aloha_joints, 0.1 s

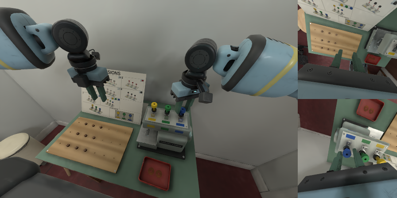R joints 129 20 -88 93 100 -94 44, 498 -50 212, 1 1 -100, -51 86 1, 33. L joints 151 56 -107 113 111 -93 54, 450 279 250, 0 0 -100, 0 -100 0, 31. Torso joints 387. Base. Head 13 41. Camera 203 19 506, 73 17 -66, 23 -97 0
[2.637, 0.976, -1.869, 1.965, 1.929, -1.625, 0.950, 0.28, 2.257, 0.349, -1.539, 1.629, 1.754, -1.646, 0.761, 0.30, 0.387, 0.000, 0.000, 0.000, 0.230, 0.723]

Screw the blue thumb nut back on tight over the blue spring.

[2.636, 0.976, -1.869, 1.964, 1.928, -1.625, 0.950, 0.28, 2.237, 0.343, -1.513, 1.624, 1.734, -1.673, 0.284, 0.30, 0.387, 0.000, 0.000, 0.000, 0.228, 0.723]
